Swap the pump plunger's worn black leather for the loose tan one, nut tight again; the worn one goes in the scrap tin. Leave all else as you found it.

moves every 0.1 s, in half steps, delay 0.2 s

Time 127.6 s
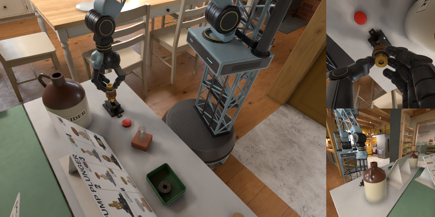C546 R449650431500600500405500531027t500475676i530518677m500525679r470518677e510494478

R498500500500602500500
R498500500502602500500t500507498i500501500m500491497r500501500
R498500500502602500500
R498500500500602500500
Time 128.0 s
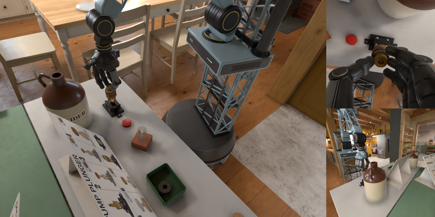C546 R449651431501600500452500588027t500474676i530518677m500525679r470518677e514493470

R498500500500602502500t500508497
R498500500502602501500t500509497i500499500m500490497r500499499
R498500500502602500500t500510497e520504462
R499500502500600500500t500511497m500489497r500498500
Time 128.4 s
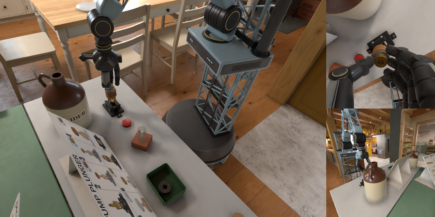C546 R449651431500600500526500597027t500475676i530518677m500525679r470518677e519494461

R499500502500568500500i500499500r500499500
R500500502t500510497
R500500502502504500500t500509497m500490497
Rt500507498i500501500m500491497r500501500
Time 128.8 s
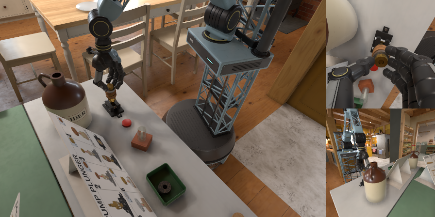C546 R449651431500600500562500579026t500475676i530518677m500525679r470517677e521494456

hold
Rt500505498m500492498
Rt500502499m500497499
Rt500501500i500499500m500501500r500499500
R500500502500494500500t500500499i500500499r500500499
R500500502500490500500t500499500i500501500m500501500r500501500
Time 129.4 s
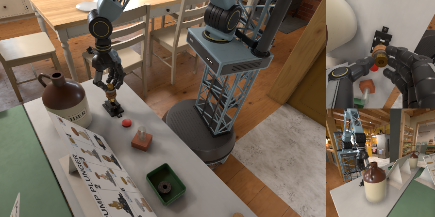C546 R449651431500600500562500578029t500474676i530518677m500526679r470518677e522495456

R500500502500460500500i500502500m500501500r500502500
R500500502500424500500t500498500i500503501m500502500r500503501
R500500502500402500500t500495500i500508501m500505500r500508501
R500500500500398500500t500492500i500510501m500504499r500510501
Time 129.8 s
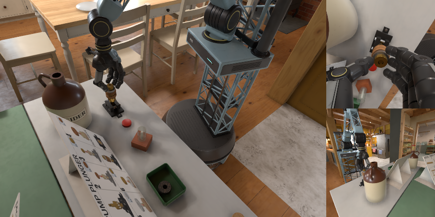C546 R449651431500600500536500593032t500472676i530520677m500527679r470519676e520494459

R502500500500398500500t500495500r500509501e474498545
R502500500498398499500t500498499
R500500502498398499500i500502500
R500500502500398500500t500501500m500499500
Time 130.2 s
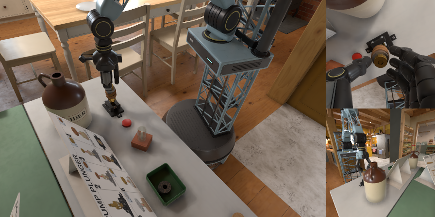C546 R449651431500600500462500592041t500466676i530529678m500531678r470529678e515493468

R500500502500398500500r500501500
R500500502500398498500
R499500502500398498500
R500500500500398500500
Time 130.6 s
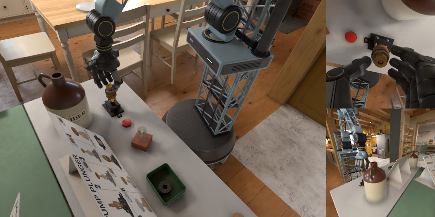C546 R449651431500600500408500540040t500467676i530530678m500530678r470530678e511494476

R500500500498398500500e475508547
R500500502500398498500
R499500502500398498500
R500500500500398500500
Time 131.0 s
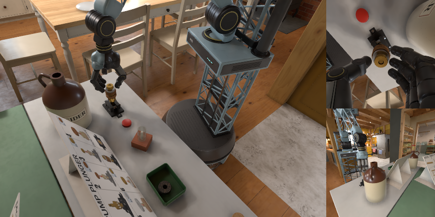C546 R449651431500600500403500474040t500467676i530530678m500530678r470530678e505495485

R500500500500398500500
R500500500500398498500
R500500500500398498500e471520550
R500500502500400500500
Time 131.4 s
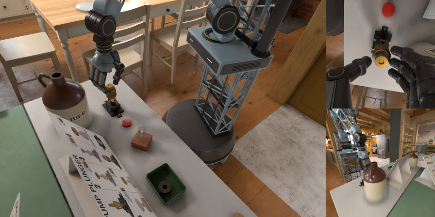C546 R449651431500600500456500410040t500467676i530530678m500530678r470530678e500498493

R500500500500402500500
R500500498500402498500
R498500500500402498500e470528546
R499500502500402500500
